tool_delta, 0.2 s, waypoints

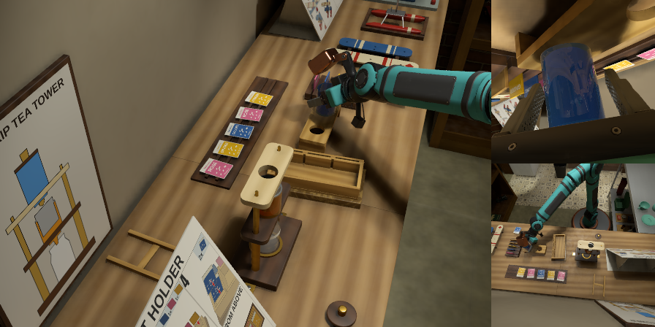R 211 842 1199, -42 64 64, -83 0 -55, 76. Base. Camera 918, 0 67 74, 100 0 0

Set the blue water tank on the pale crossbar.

R500500505 B500500500
